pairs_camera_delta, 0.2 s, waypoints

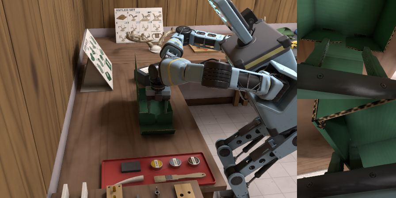R 5 -31 1588, -48 78 40, 5 48 -88, 12. L 42 55 1357, -1 87 49, 100 -1 3, 67. Base. Camera 791, 1 -87 -49

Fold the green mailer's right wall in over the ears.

R: position x=-5 y=+8 z=+8 rotation rx=+0.5 ry=-0.8 rz=+3.1 grip=-12 | L: position x=-1 y=+8 z=+4 rotation rx=-0.2 ry=+0.3 rz=-0.2 grip=+1 | base forward=+0 left=+0 turn_left=+0.0
